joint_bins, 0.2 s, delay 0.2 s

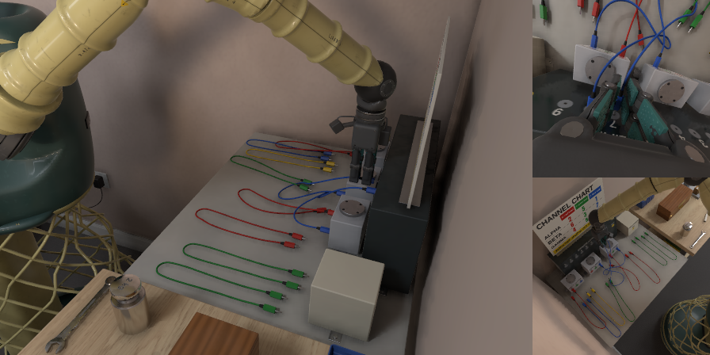R joints 135 23 11 86 -30 -53 48, 837 -358 162, 1 0 -100, 60 80 1, 13. Torso joints 636. Base. Camera 401 -1113 709, 21 81 -55, 97 -26 0

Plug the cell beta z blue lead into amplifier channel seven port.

126 128 128 125 128 127 127 0 128 128 128 128
